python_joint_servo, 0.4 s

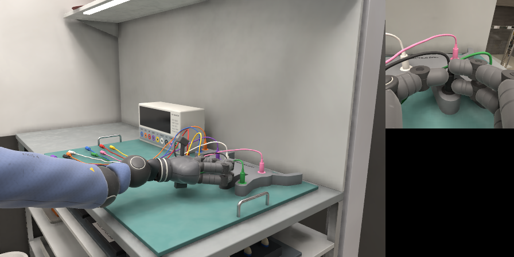R joints 45 17 -93 80 38 -22 140, 887 205 959, 85 51 -10, 51 -86 -1, 1, tips 0 -13 159, 15 8 160, -15 14 161. Torso joints 933. Base. Camera 853 -629 1230, -7 98 -19, 100 7 0
arm.servo_j([0.777, 0.292, -1.616, 1.403, 0.661, -0.389, 2.448])
arm.gripper.move(0.001)
arm.move_thumb(0.000, -0.013, 0.159)
arm.move_index(0.015, 0.008, 0.160)
arm.move_middle(-0.015, 0.014, 0.161)
torso.move(0.933)
base.move(0.000, 0.000, 0.000)

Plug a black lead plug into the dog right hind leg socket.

arm.servo_j([0.774, 0.291, -1.614, 1.398, 0.655, -0.390, 2.449])
arm.gripper.move(0.000)
arm.move_thumb(0.000, 0.005, 0.146)
arm.move_index(0.015, -0.009, 0.150)
arm.move_middle(-0.015, -0.003, 0.151)
